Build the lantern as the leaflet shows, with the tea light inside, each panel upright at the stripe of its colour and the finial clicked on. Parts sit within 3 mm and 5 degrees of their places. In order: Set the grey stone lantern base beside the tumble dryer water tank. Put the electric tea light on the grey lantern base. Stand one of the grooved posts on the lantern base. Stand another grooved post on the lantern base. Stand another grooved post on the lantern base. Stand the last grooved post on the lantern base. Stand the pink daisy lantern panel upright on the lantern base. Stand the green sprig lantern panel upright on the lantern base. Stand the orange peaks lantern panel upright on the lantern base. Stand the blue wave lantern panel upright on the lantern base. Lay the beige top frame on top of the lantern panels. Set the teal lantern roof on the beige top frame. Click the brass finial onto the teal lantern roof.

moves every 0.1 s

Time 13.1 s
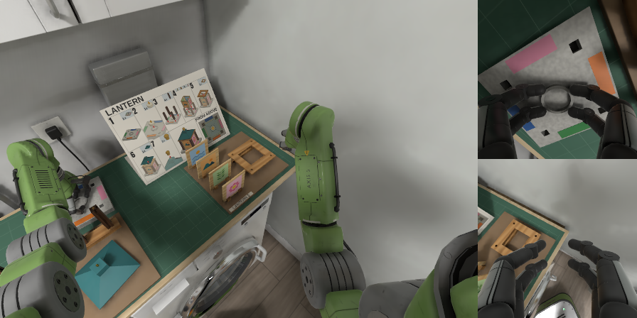C549 R549630377515582555596500474034t518475646i518525647m482525647r482475647e546620277 L364675350501600499514499401031t519524631i518476630m482476630r482524630e410613288

L501474499
L501461500
L504451499501499501500
L506440499
L509436500501499501500
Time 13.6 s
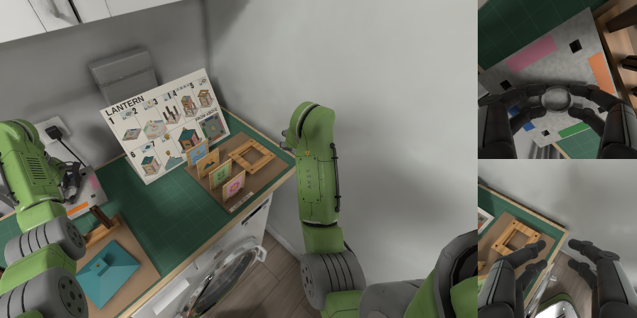C549 R550630377515582555596500473034t518475646i518525647m482525647r482475647e546620277 L366655350500600500515499401031t519524631i518476630m482476630r482524631e410612288

L513439501
L517448500500499500500
L519454500
L524456498500499500500
L533456497
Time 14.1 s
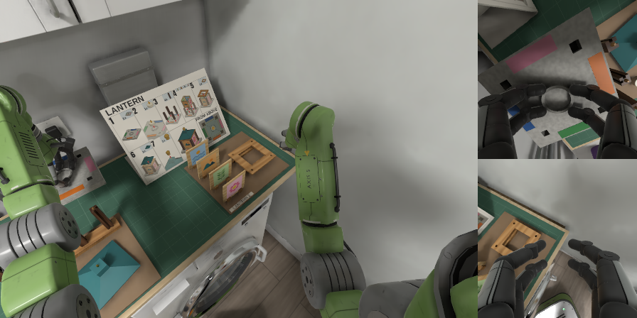C549 R550630377515582555596500474034t518475646i518525647m482525647r482475647e546620277 L376633349500600500517500401031t519524631i518476630m482476630r482524631e414599289

L543460496500499500500
L549468496500499500500
L552479496500499500500
Re500501502 L554488497500499500500e529489488
Re500502502 L554495497500499500500e528494488
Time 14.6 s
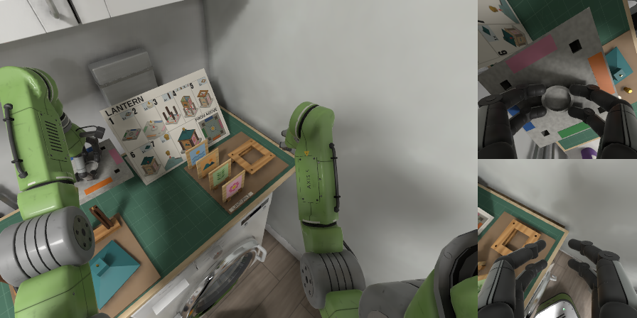C549 R549630377515582555596500473034t518475646i518525647m482525647r482475647e546620277 L401625348500600500518500402031t519524631i518476630m482476630r482524631e428589282

L554500497500499500500e526501490
L553507496500499499500e524507489
Re500500502 L550513496500499499500e522515491
L547519496500499500500
L542526497500499500500
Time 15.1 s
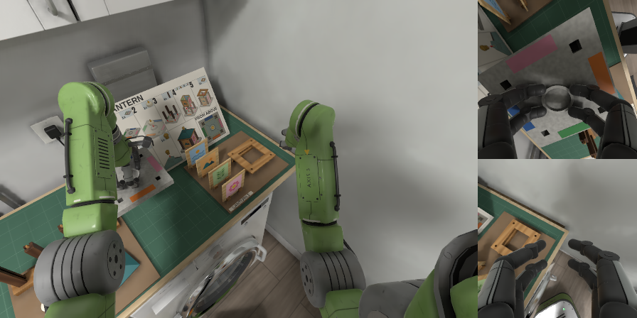C549 R549629377515582555596500473034t518475646i518525647m482525647r482475647e545620278 L427633347499600500520500402031t519524631i518476630m482476630r482524631e441596276

L535533497
L528539497500499499500e511523491
Re500497500 L522542497e509520490
L516543498501499500500t500487492m500520489r500479487
L510542497501499500500
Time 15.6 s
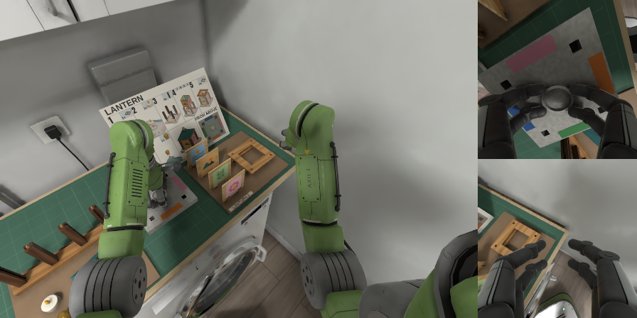C549 R549629377515582555596500474034t518475646i518525647m482525647r482475647e545619277 L439658346500600499522499402031t519524631i518477630m482477630r482524631e447611271

L505533499
L503525499e501512497
L501516500
L501508499
L500502499
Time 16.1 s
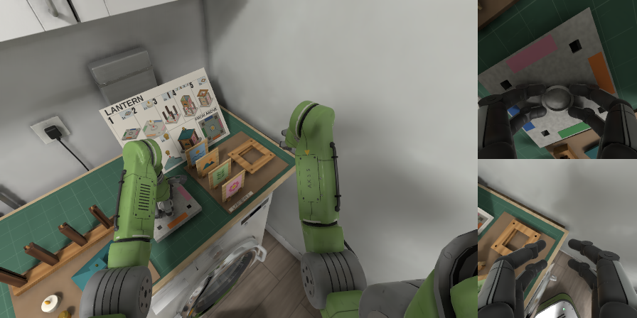C549 R549629377515582555596500474034t518475646i518525647m482525647r482475647e545619277 L440671345500600499522500403030t519523631i518477630m482477630r482524631e447619269

L500498499
L500497499
hold
hold
L500495499
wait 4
L501497499
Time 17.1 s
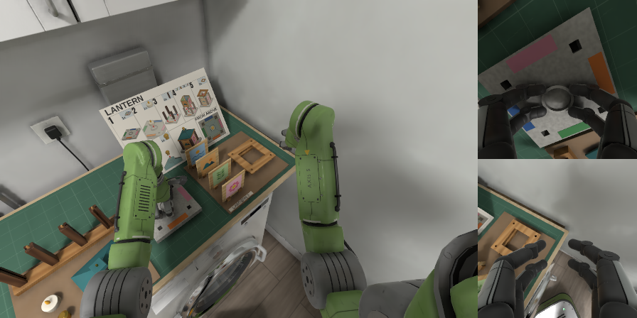C549 R549629377515582555596500474034t518475646i518525647m482525647r482475647e545619277 L440671346500600500522500402030t519523631i518477630m482477630r482524631e447620269

L501499499
L500501498499499499500
L500500499
L500500499
L501500499500500499500
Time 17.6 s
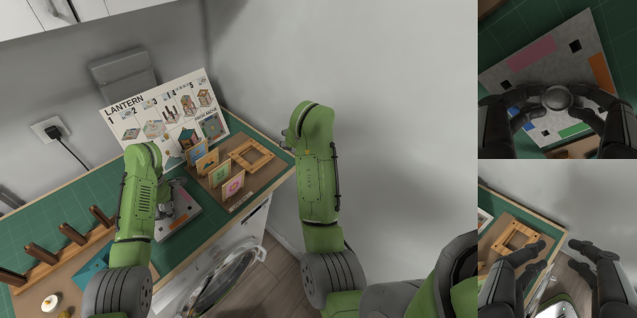C549 R549629377515582555596500474034t518475646i518525647m482525647r482475647e545619277 L440674346501600499523499403030t519523631i518477630m482477630r482524631e447621270

L501501498i501520489m501520490r501478487
L500500498
L500501498
hold
hold
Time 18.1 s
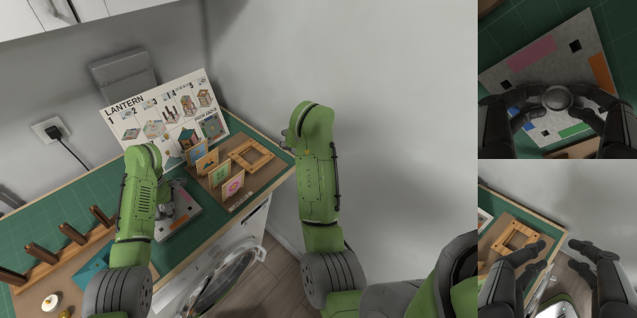C549 R549629378515582555596500474034t518475646i518525647m482525647r482475647e545619278 L440675346501600499523499403030t519523630i518476630m482476630r482524630e447621270

L500504498t499493497i501512495m501512496r501487494
L500503498t500499500i500501500m500501500r500498500
Lt500501500i500499500m500499500r500501500
L500502498t500502500i500498500m500498500r500502500
L500501499t500503500i500497500m500497500r500503500
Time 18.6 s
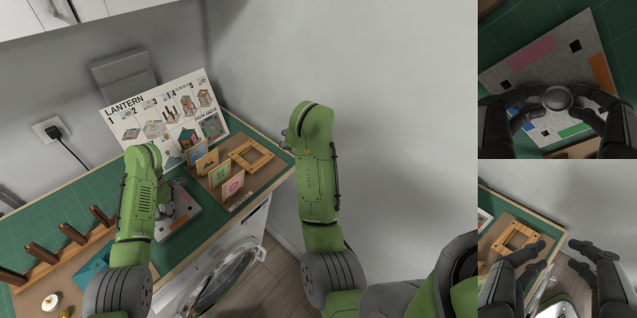C549 R549629378515582555596500474034t518475646i518525647m482525647r482475647e545619278 L440675346502600499523499403033t519525630i518475630m482476630r482525630e447621271

L500499498499501500500t500503500i500497500m500497500r500503500
L500496498500503500500t500507501i500491501m500491502r500509502
L500493499500506500500t500508503i500490504m500490504r500509504
L500490499500514500500i500493504m500493504
L500489499500522500500t499503502r500502502
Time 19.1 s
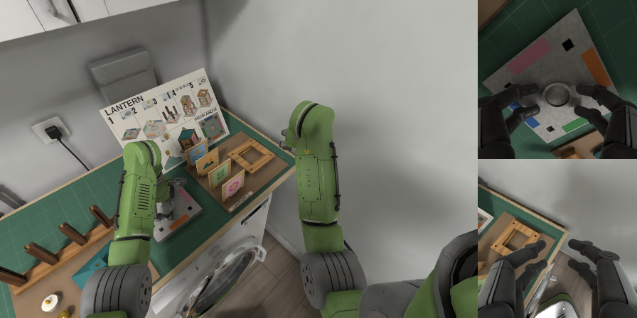C549 R549629378515582555596500474034t518475646i518525647m482525647r482475647e545619278 L440672346501600498508498400052t519534633i518465634m482465634r482535634e447620271

L500489498500530501500
L500489499500534502500
L501489499500536503500
Re500501501 L502488499501537504500e503487498
L502488499501537505500
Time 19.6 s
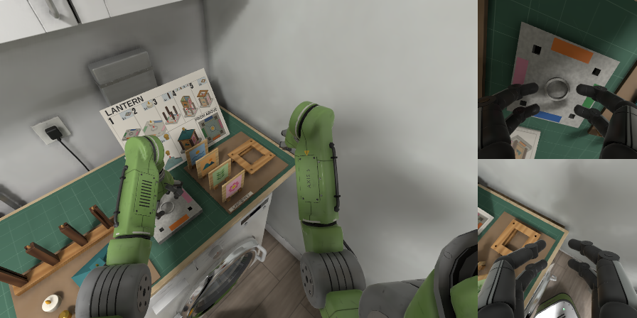C549 R549630378515582555596500474034t518475646i518525647m482525647r482475647e545620278 L440667346495600500446498416053t518534634i518465634m482465634r482534634e448616270

L502489498500536505500
L503490498499536506500
L504488499499536508500
L505488499498536509500
L506489498497536509500
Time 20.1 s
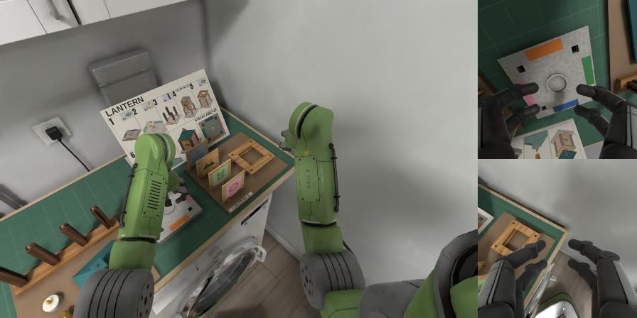C549 R549630378515582555596500474034t518475646i518525647m482525647r482475647e545620278 L442661346484599505406486468053t518534634i518465634m482465634r482534634e451611267

L506489498497536510500e506499495
L506489498496536510500e506502495
L506489498495536511500e506503496
R500499499 L506489499494535512500e507502496
Re500500501 L507489499493534512500e506504497
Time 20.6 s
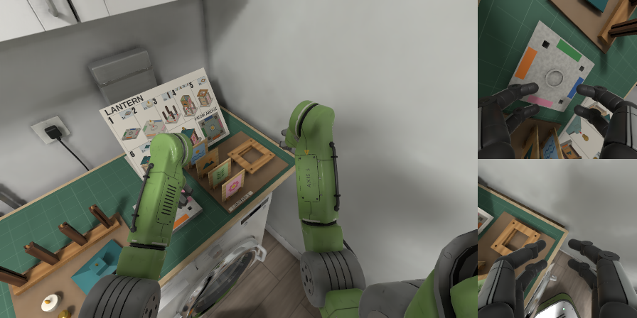C549 R549629378515582555596500473034t518475646i518525647m482525647r482475647e545620278 L445654346469594512412467534053t518534634i518465634m482465634r482534634e454610264

Re500498501 L507489498492534512500e506503497
Re500498500 L507489498491534513500e506502497
Re500498500 L506489498490534513500e506502497
Re500498500 L506489498489534513500e505503498
L506490498488533513500e505501497
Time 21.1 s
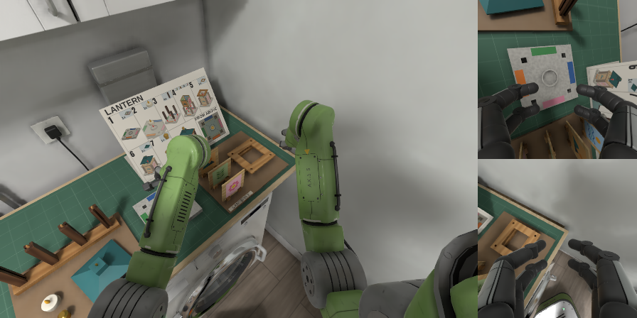C549 R549629378515582555596500474034t518475646i518525647m482525647r482475647e545619278 L448648346457589519459463583053t518534634i518465634m482465634r482534634e457612262

Re500498500 L505490499487532513500e505501499
L505489499486532513500e504498498
Re500502503 L505489498486531512500e504499499
L504489498485531512500
L503491498485528511500
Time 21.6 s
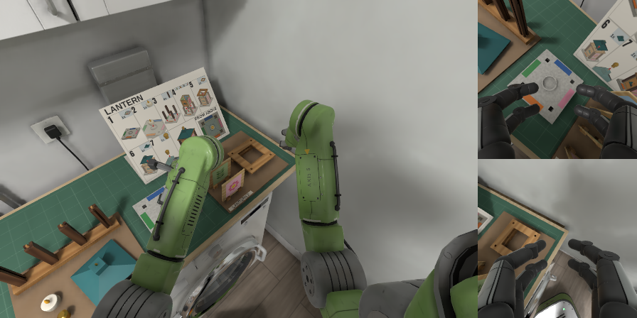C549 R549629378515582555596500474034t518475646i518525647m482525647r482475647e545619278 L451642346450583523520485597053t518534634i518465634m482465634r482534634e459611260

L502490499487524509500
L501494499491518506500
L501496499494511504500
hold
hold
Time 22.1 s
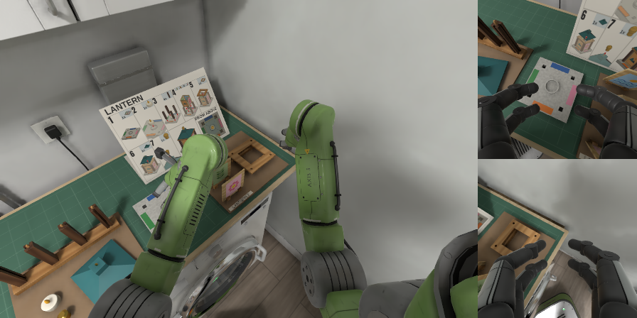C549 R549629378515582555596500474034t518475646i518525647m482525647r482475647e545619278 L451640346448582524543500590053t518534634i518465634m482465634r482534634e459607260

L499500499500500500500
hold
B500501501
B496505509
B488514524
B479523540
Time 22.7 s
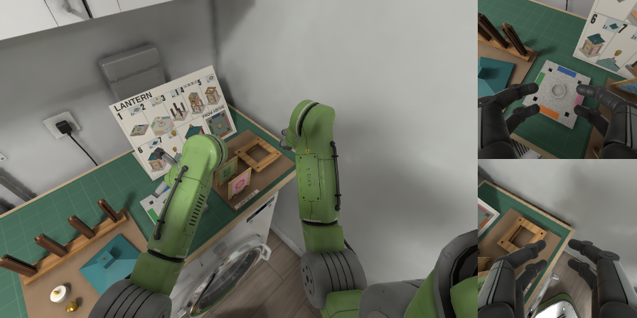C549 R548630377514582555596501474034t518475646i518525647m482525647r482475647e545619276 L450640345448582524543501590053t518534634i518465634m482465634r482534634e459607259

L495498494 B472531554
B467536563
B464539568
B465538568
B467535564
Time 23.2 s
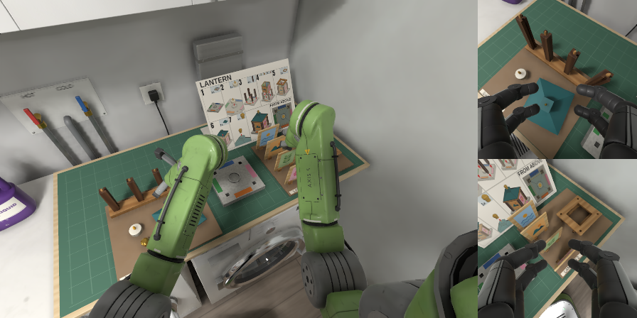C549 R550628378515582556596500473034t518475646i518525647m482525647r482475647e550619279 L452640346449582524543500590053t518534634i518465634m482465634r482534634e464608263

B473530554
B480523541
B488514524
hold
hold
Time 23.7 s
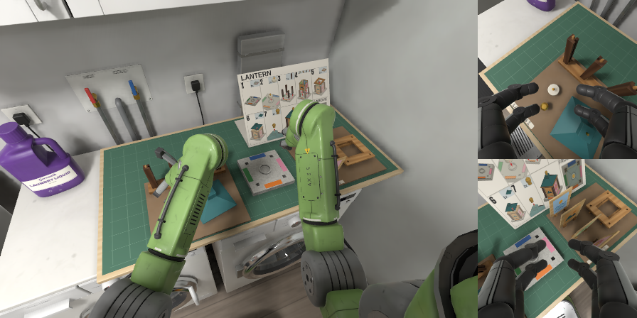C549 R550628379515582556596500473034t518475646i518525647m482525647r482475647e546619280 L452640347449582525543500590053t518534634i518465634m482465634r482534634e461608261

hold
hold
hold
hold
hold
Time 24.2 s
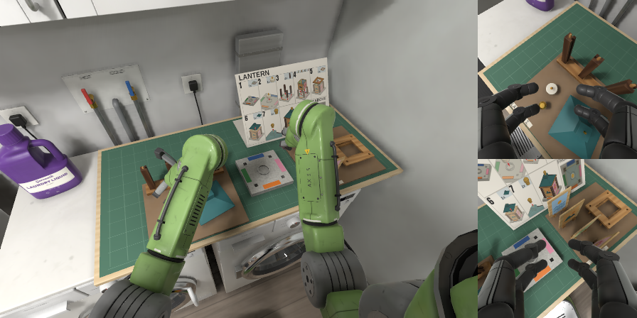C549 R549629378515582556596500474034t518475646i518525647m482525647r482475647e545619278 L451640346448582524543500590053t518534634i518465634m482465634r482534634e460608260

hold
hold
hold
Lt500504504i500497503m500497503r500504503
Lt500513509i500486510m500486510r500515510
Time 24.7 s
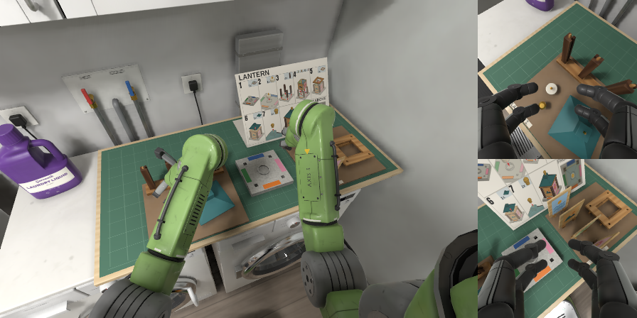C549 R549629378515582555596500474034t518475646i518525647m482525647r482475647e545619278 L451640346448582524543500590057t518537636i518463636m482463636r482537636e459607259

Lt500524513i500472513m500472513r500528513
Lt500531509i500467508m500467508r500533508
Lt500525503i500480503m500479503r500520503
Lt500515499i500488499m500488499r500512499
Lm500496500r500504500
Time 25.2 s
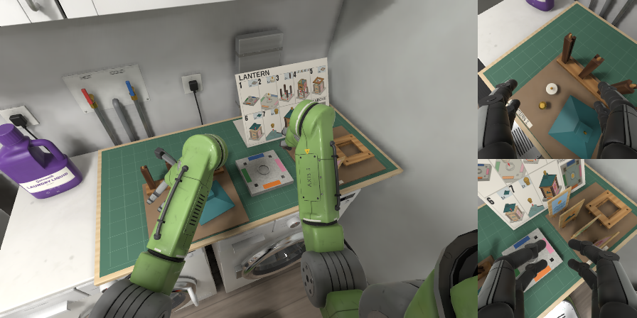C549 R549629378515582555596500474034t518475646i518525647m482525647r482475647e545619278 L451640346448582524543500590126t518573647i518427647m482427646r482573646e459608260

hold
hold
R504496498 Lt500496500i500503500m500503500r500497500
R509493498500501500500 L499500498t500487500i500509500m500508500r500492500
R516490498500504500500 L497504498t500487500i500513500m500512500r500488500
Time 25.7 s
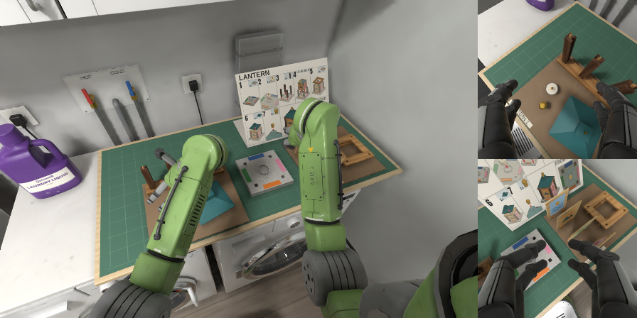C549 R552627378515582555596500472034t518475646i518525647m482525647r482475647e546618278 L451640346448582524543500590117t518565647i518432647m482432647r482568647e459608260

R521487499500506500500 L493508498t500490500i500512500m500511500r500489500
R527483499500507500500 L488515498t500494500i500512500m500511500r500489500
R529481499500508500500 L485520497t500496500i500512500m500511500r500489500
R527482498500507499500 L485523497t500496500i500512500m500511500r500489500
R522486498500506499500 L487522498t500495500i500505500m500509500r500490500
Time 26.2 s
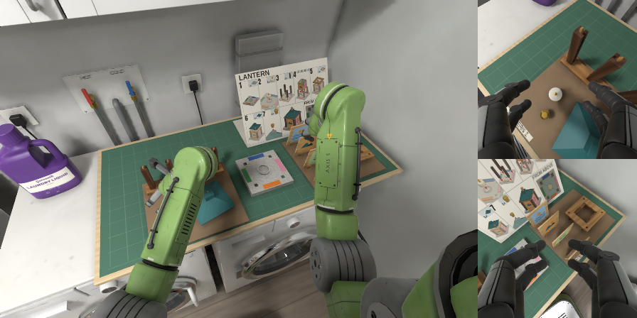C549 R566619377522582553592500460034t518475646i518525647m482525647r482475647e549614282 L445650345448582524543501590088t518555647i518451647m482450647r482551647e457612257

R516489498500504500500 L491518498t500493500i500505500m500504500r500496500
R510493499500502500500 L495512499t500492500m500503500r500497500
R506495499 L497506500t500497501i500511500m500509500r500491500
R503497499 L499504499t500502500i500501500m500501500r500499500
Lt500498500
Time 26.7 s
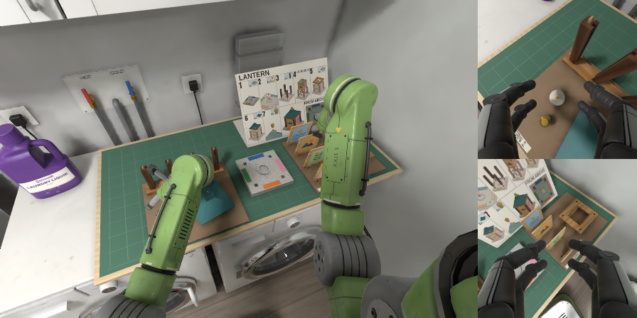C549 R571616377524582552591500458034t518475646i518525647m482525647r482475647e550612284 L443655345448582524543500590076t518550647i518457647m482456647r482544647e456616256

Lm500497500
L499499499
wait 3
R499499498 L499500499
R498499498 L498500499
hold
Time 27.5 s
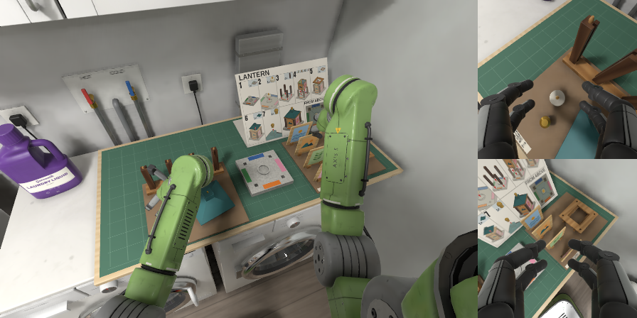C549 R570616377524582552591500458034t518475646i518525647m482525647r482475647e550612283 L442655345448582524543500590075t518546647i518454647m482454647r482546647e456616256

hold
hold
R500499499 L498504500t500495500i500506500m500505500r500495500
L497509501t500489500i500511500m500510500r500489500
L496515502t500488500i500512500m500511500r500489500
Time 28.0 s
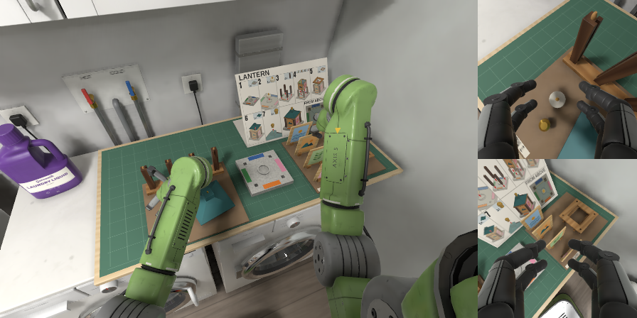C549 R570616377524582552591500458034t518475646i518525647m482525647r482475647e550612284 L441658346448582524543500590061t518539647i518461647m482460647r482540647e456617256

L495519502t500497499i500505499m500505499r500496499
L495521501t500489498i500517497m500517497r500483497
L496519501t500499500i500501500m500501500r500499500
L497514500t500491499i500511499m500512498r500488498
L497509500t500503501i500495502m500496501r500504501
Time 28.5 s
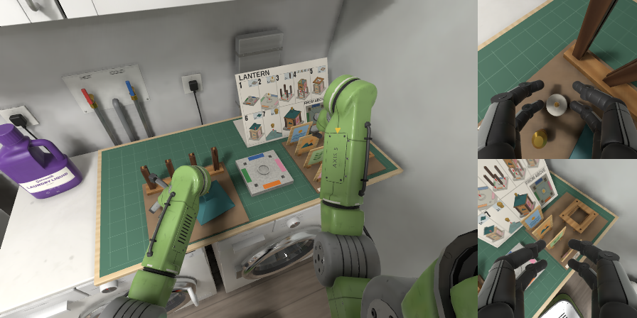C549 R570616377524582552591500458034t518475646i518525647m482525647r482475647e550612283 L439668347448582524543501590040t518529646i518473646m482473645r482528645e455620256

L498505499
L499502499t500504501i500494501m500494501
L500501499i500497500
Le500514500
Le499513500
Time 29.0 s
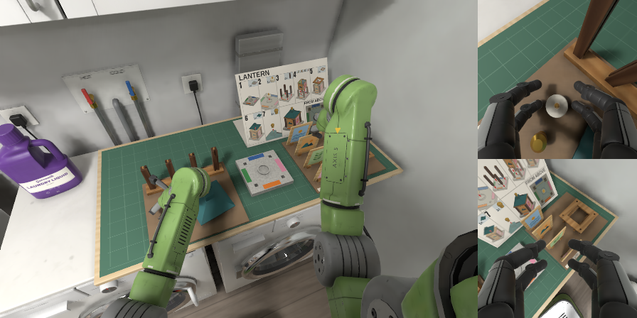C549 R570616377524582552591500458034t518475646i518525647m482525647r482475647e550612283 L439669347448582524543500590049t518533647i518467647m482468646r482532646e455622256

hold
hold
Lt500497500i500503500m500502500r500497500
Lt500495500i500505500m500505500r500495500
Lt500494500i500505500
Lt500494500i500505500m500505500r500495500
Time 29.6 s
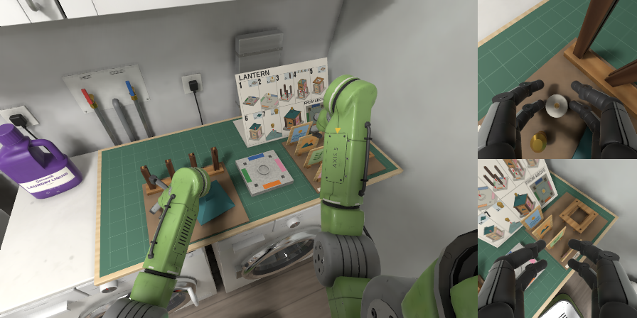C549 R570616377524582552591500458034t518475646i518525647m482525647r482475647e550612283 L439669347448582524543500590040t518528647i518472647m482472646r482528646e455624256

Lt500494500i500505500m500505500r500495500
Lt500496500i500505500m500505500r500495500
Lt500497499i500505499m500504499r500496499
Lt500494498i500509498m500509498r500491498
Lt500501500i500501500m500503500r500498500
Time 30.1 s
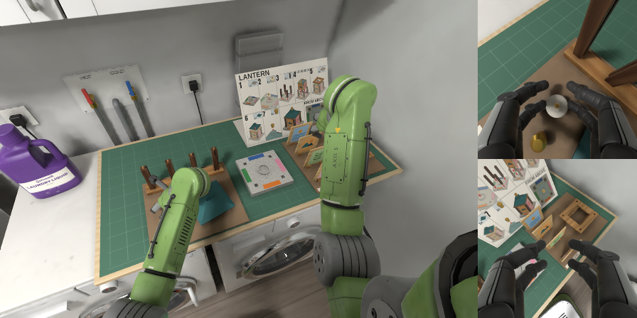C549 R570616377524582552591500458034t518475646i518525647m482525647r482475647e550612283 L439669347448582524543500590023t518520646i518480646m482475646r482524646e455624256

Lr500498500
Lt500503501i500496501m500503500
Lm500504500r500497500
hold
L499499499m500504499
L499494499m500505499r500496499
L500487499501500500500
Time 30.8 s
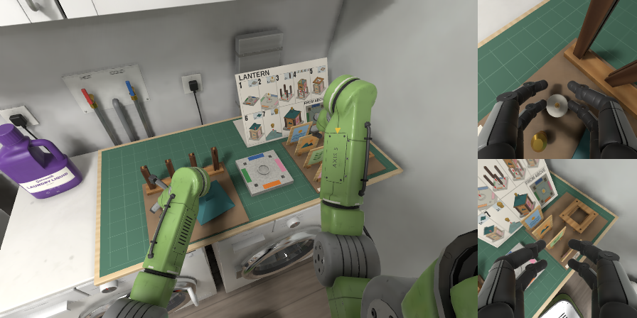C549 R570616377524582552591500458034t518475646i518525647m482525647r482475647e550612283 L439668347448582524543500590029t518523647i518477647m482476647r482525647e455623256

L503477500501502500500m500505499r500495499
L507470502500505500500
L515467506500509500500r500494499
L523468510500514500500m500506498r500494498
L531473514500517500500
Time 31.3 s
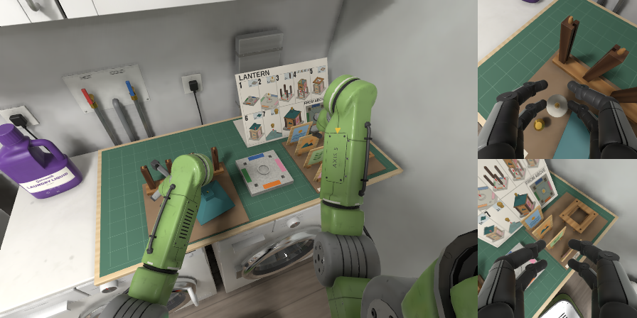C549 R570616377524582552591500458034t518475646i518525647m482525647r482475647e550612284 L446653350452582532555500584030t518523647i518477647m482476647r482525647e457619257

L536480517500518500500r500494498
L540487519500518500500
L541493519500519500500m500506498r500493498
L541497519500519499500m500507498
L541500519500519499500
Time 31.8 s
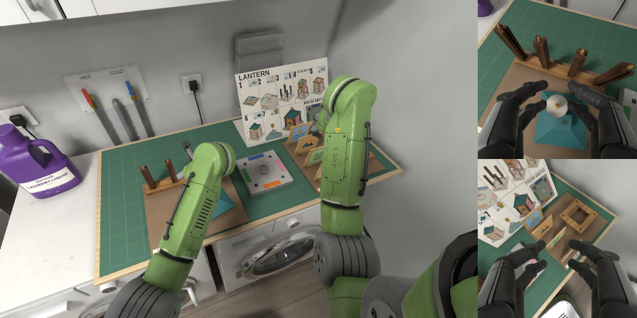C549 R570616377524582552591500458034t518475646i518525647m482525647r482475647e550612283 L467647361465582545579501561030t518523647i518477647m482476647r482524647e462616263

L541502519501519499500r500493498
L542504520501519499500
L541505520501519499500m500508498r500492498
L541506520501519499500
L541506520501520499500
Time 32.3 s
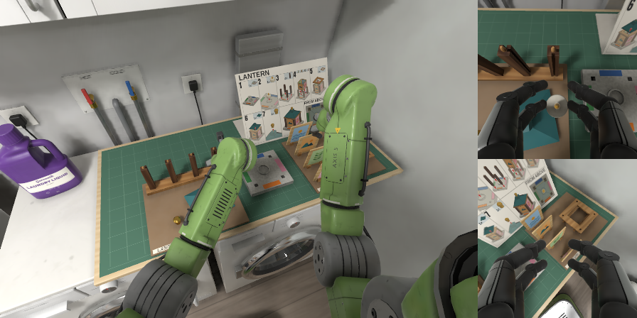C549 R570616377524582552591500458034t518475646i518525647m482525647r482475647e550612283 L490650372482582554595501531030t518523647i518477647m482476647r482524647e468615270

L541506519501520499500
L540506519501519499500m500509498
L540506520500519499500r500491498
L540507520500519499500
L539508520501518499500m500509498
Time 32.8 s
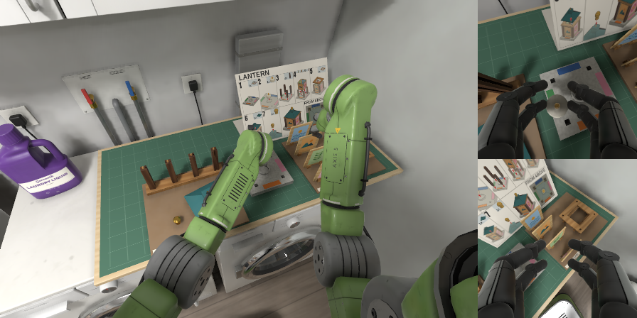C549 R570616377524582552591500458034t518475646i518525647m482525647r482475647e550612283 L513653383501582557600501496030t518523647i518477647m482476647r482524647e476611280

L534510517501513499500
L526512512501508499500m500510498
L515513506r500490498
L506513502
L501509500500501499500
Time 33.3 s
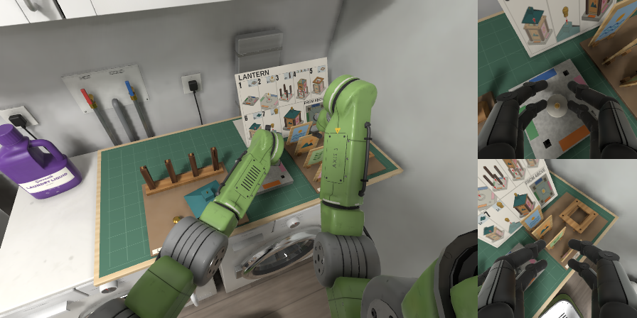C549 R570616377524582552591500458034t518475646i518525647m482525647r482475647e550612283 L525660389509582556598501483030t518523647i518477647m482476647r482524647e481608287

L499505499
hold
L499502499m500511497r500489497
hold
hold
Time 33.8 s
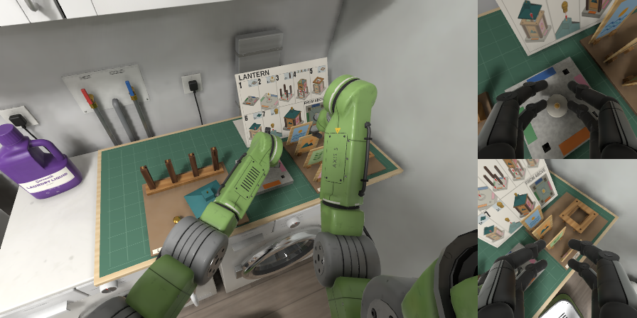C549 R570616377524582552591500458034t518475646i518525647m482525647r482475647e550612283 L525662390510582556598500482030t518523647i518477647m482476647r482524647e481608287

hold
hold
Lr500489496
Lm500512496r500488496
L499498498
hold
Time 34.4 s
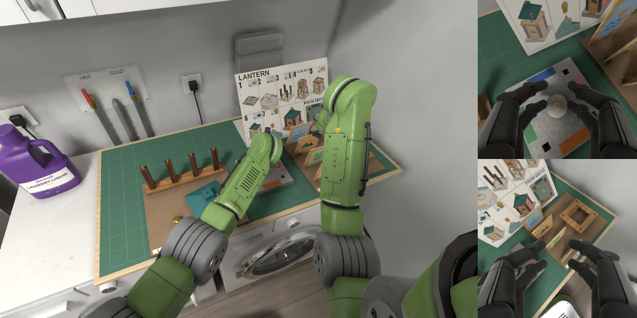C549 R570616377524582552591500458034t518475646i518525647m482525647r482475647e550612283 L525661390510582556598500482030t518523647i518477647m482476647r482524647e481608287

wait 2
L499500499
L499502498
L499504498
L499504498m500513496r500488496
L499504499501500499500
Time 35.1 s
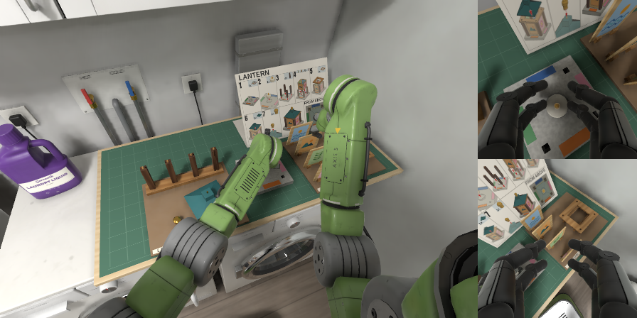C549 R570616377524582552591500458034t518475646i518525647m482525647r482475647e550612283 L525663389510582556598500482030t518523647i518477647m482476647r482524647e481609287

L499504499
L499504498r500487496
L500503498
L500503499
L499501499
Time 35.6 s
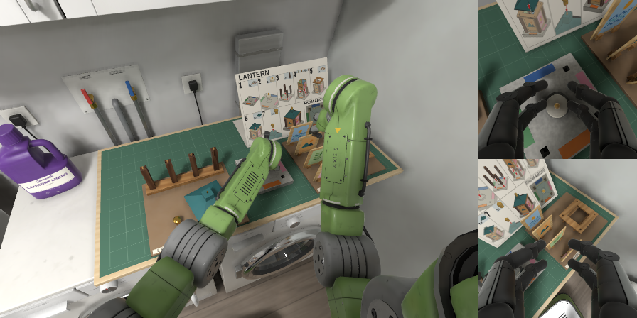C549 R570616377524582552591500458034t518475646i518525647m482525647r482475647e550612283 L526666389511582557598500482030t518523647i518477647m482476647r482524646e481610286

hold
Lm500514495
hold
R501500498500501500500 L499499499t500506500i500494500m500507496r500493497
R506501496 Lt500511500i500489500m500500498r500500498
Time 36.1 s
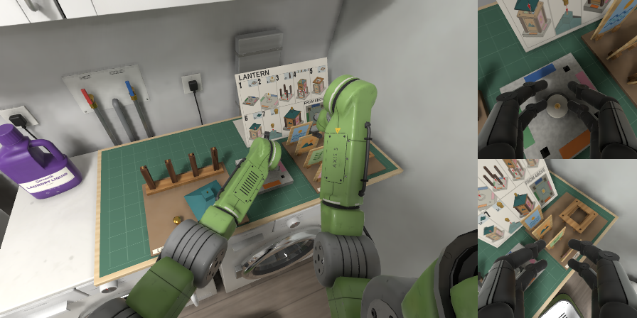C549 R570616377524582552590500457034t518475646i518525647m482525647r482475647e550612283 L525666389511582557598500482032t518524647i518476647m482476646r482524646e480610286

R513503493500502500500 L500498499t500512500i500488500m500496498r500503498
R520505491500504500500 L500497499m500494499r500505499
R526507489500507500500 L499493498m500493500r500506500
R533509486500509499500 L499488498m500492502r500508502
R538510484500510499500 L497482498500499500500m500493502r500507502
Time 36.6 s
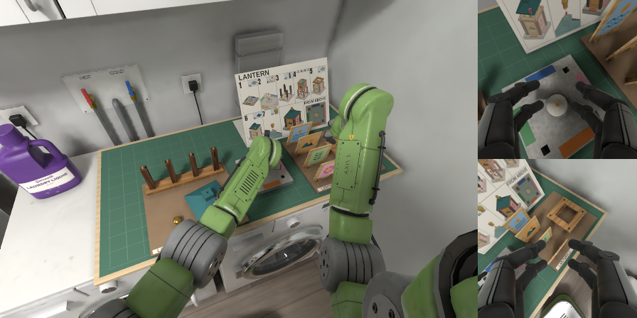C549 R583620372529582549586500449034t518475646i518525647m482525647r482475647e553614280 L525663389511582557598500482055t518536647i518464647m482469645r482531645e480609286

R541511484500511500500 L493476496500498500500
R541511484500512500500 L483472493500495500500
R540511484500512499500 L471472488500492500500
R535510485500510499500 L461474484500489500500
R528507487500508499500 L454477482500487500500
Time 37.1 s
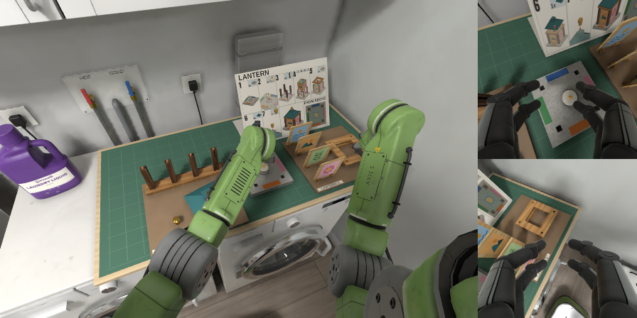C549 R604626364538582543574500433034t518475646i518525647m482525647r482475647e557617277 L514650385505581558600499493055t518536647i518464647m482464646r482535647e475610281

R520505490500505499500 L451481481500486501500
R514503494500503500500 L450484481499485501500
R509501496 L450486481499485501500
R504501497 L450486481500486501500
R501500498 L450487481500486500500
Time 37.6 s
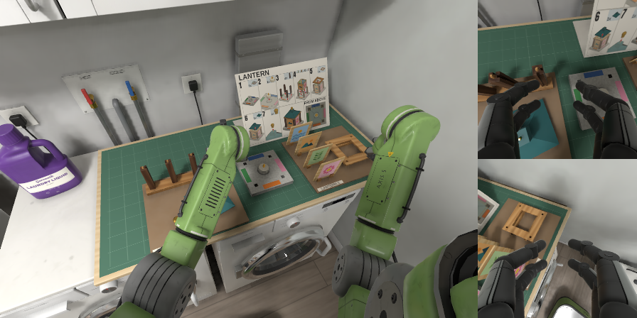C549 R612629362540582540571500429034t518475646i518525647m482525647r482475647e560618277 L488641375490581558598499518055t518536647i518464647m482464646r482535647e466613271

L450488482499486500500
L454491484499488501500
L461495489500491501500
L471501494500494501500
L482505499
